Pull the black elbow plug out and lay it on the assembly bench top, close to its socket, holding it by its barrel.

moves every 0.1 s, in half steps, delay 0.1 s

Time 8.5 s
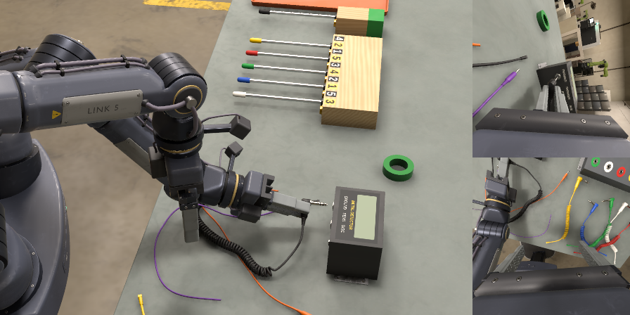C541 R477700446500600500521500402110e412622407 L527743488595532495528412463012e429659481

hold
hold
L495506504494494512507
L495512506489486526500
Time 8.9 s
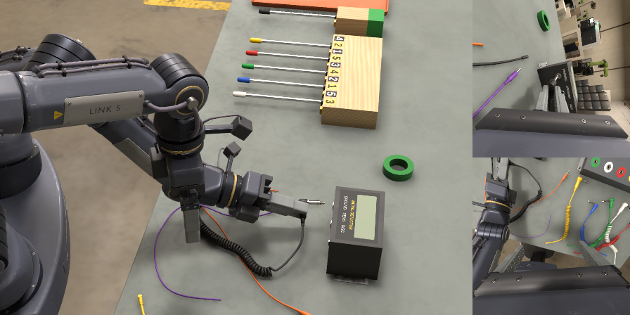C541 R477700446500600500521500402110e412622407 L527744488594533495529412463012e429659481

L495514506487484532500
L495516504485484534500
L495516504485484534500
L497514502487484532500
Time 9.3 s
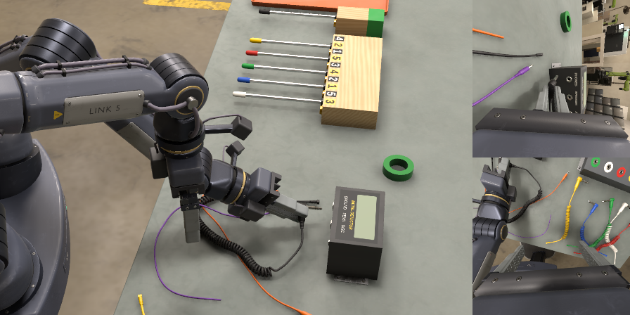C541 R477700446500600500521500402110e412622407 L526748489582557502556420479012e428654485

L497514502487484532500
L497516502487484532500
L497516502487484532500
L496516501487484532500
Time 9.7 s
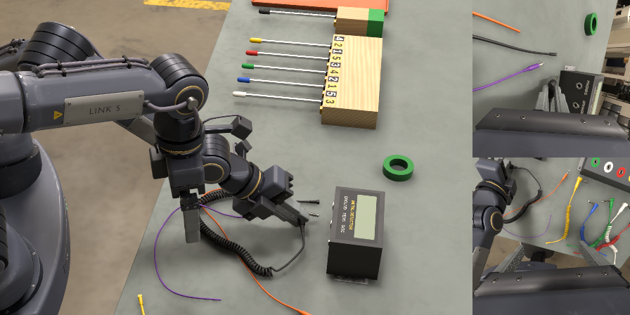C541 R477700446500600500521500402110e412622407 L526751489568573504573432492012e428655484

L496514501487484530500
L497510502489486526500e520514510
L495510504492492516507e517508512
Le510504507
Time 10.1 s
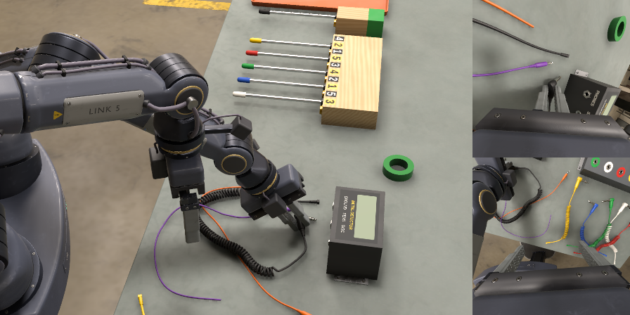C541 R477700446500600500521500402110e412622407 L526753489553585504585447505013e430659483

hold
hold
hold
hold
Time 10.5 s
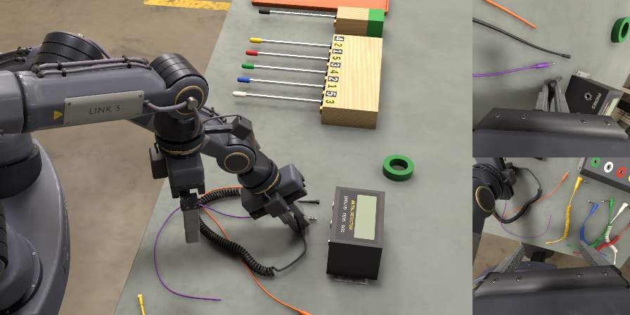C541 R477700446500600500521500402110e412621407 L526754489552586503585448506012e431659484

L498500501500500500510
L498500501500500500507
hold
hold
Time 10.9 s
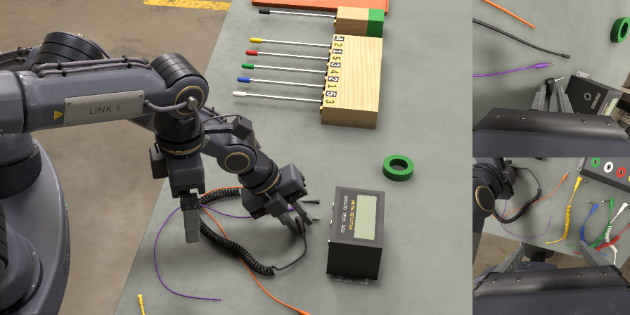C541 R477700446500600500521500402110e412621407 L526754489552585504585448506022e431659484

L491490502
L483468500500500500505
L472438499500500500526
L459414498
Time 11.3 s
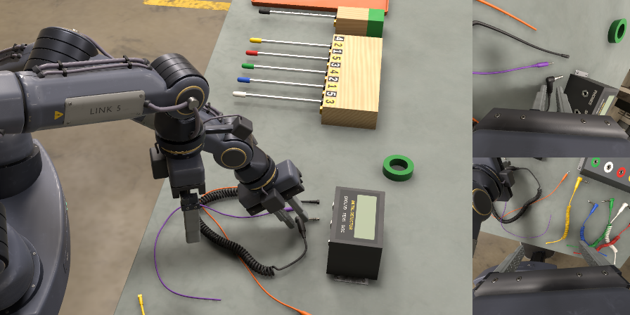C541 R477700446500600500521500402110e412622407 L523748489552586504585448506024e427654483

L453404497500500500537
L454410499
L464434499
L480466500
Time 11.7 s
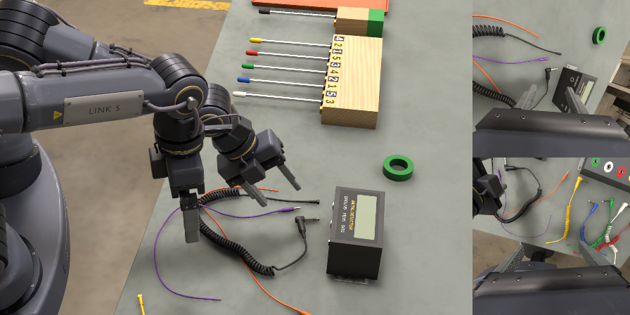C541 R477700446500600500521500402110e412621407 L515731488552585503585448506061e417645484

L494492502
hold
hold
hold
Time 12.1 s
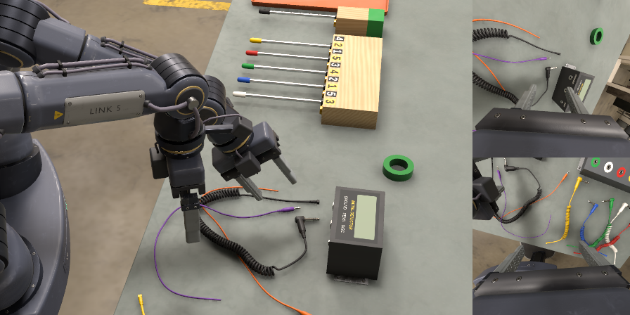C541 R477700446500600500521500402110e412622407 L514729488551586504585448506061e414642484

hold
hold
hold
hold
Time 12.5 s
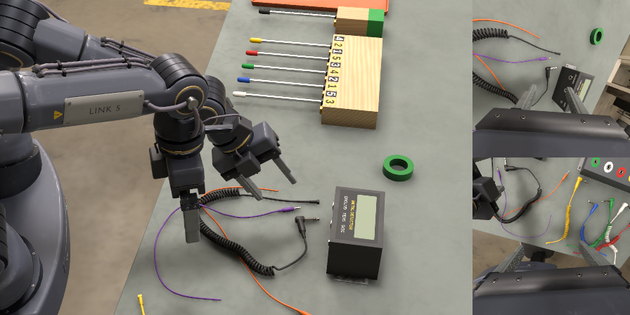C541 R477700446500600500521500402110e412621407 L514729488551586504585448506061e414642484

hold
hold
hold
hold
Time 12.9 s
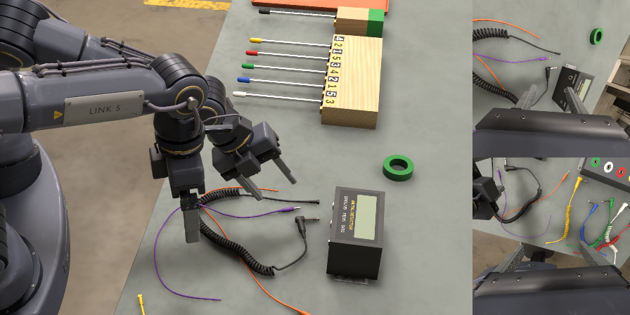C541 R477700446500600500521500402110e412621407 L514729488551586504585448506061e414642484

done
